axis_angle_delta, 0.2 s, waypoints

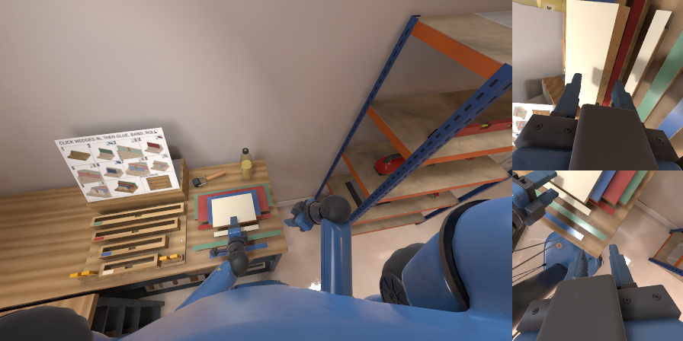R 345 -179 254, 30 30 -91, 71 -71 0, 36. L 411 38 96, 81 3 -59, -59 -2 -81, 48. Base. Camera 102 -11 918, 58 -9 -81, -15 -99 0

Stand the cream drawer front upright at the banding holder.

right position: 0.0 0.0 0.0
left position: 0.0 0.0 0.0
base: 0.0 0.0 0.0
